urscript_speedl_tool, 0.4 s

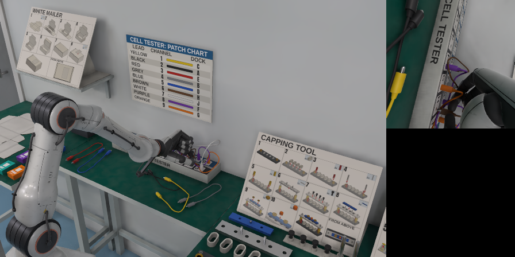R 2 911 1366, 86 50 6, -7 0 100, 0, tips 25 52 154, 27 79 157, 9 64 89, -15 61 80, -31 60 73. Base. Camera 983, 0 49 87, 100 1 0

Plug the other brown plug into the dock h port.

speedl(in_tool([0.015, -0.001, 0.005, 0.00, 0.00, 0.00]), a=5)
rq_move(255)
set_thumb([0.000, 0.000, 0.000])
set_index([0.000, 0.000, 0.000])
set_middle([0.000, 0.000, 0.000])
set_ring([0.000, 0.000, 0.000])
set_little([0.000, 0.000, 0.000])
set_base([0.000, 0.000, 0.000])
